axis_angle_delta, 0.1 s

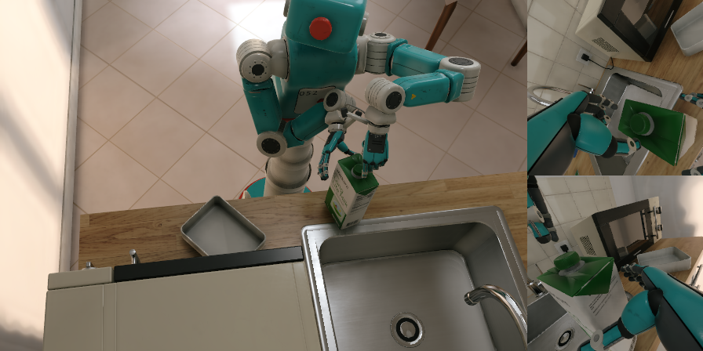R 299 30 1060, 86 39 -32, 41 -91 0, 63, tips 10 -20 74, 14 82 75, 3 82 76, -8 82 73, -19 79 59. L 338 46 1147, -3 4 -100, -97 23 4, 30, tips 10 -4 82, 10 -58 83, 4 -29 49, -6 -26 44, -14 -26 39. Camera 817 -290 2053, -46 12 -88, 14 99 6

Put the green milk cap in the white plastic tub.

right position: -0.1 0.2 0.0; rotation: -0.14 0.34 -0.93 1.3; gripper: 6.3; thumb: 0.0 0.0 0.0; index: 0.0 -0.1 0.0; ring: 0.0 0.0 0.0; little: 0.0 0.0 0.0
left position: 0.0 0.0 0.0; rotation: -0.01 0.02 -1.00 2.8; gripper: 3.0; thumb: 0.0 0.0 0.0; index: 0.0 0.0 0.0; middle: 0.0 0.0 0.0; ring: 0.0 0.0 0.0; little: 0.0 0.0 0.0
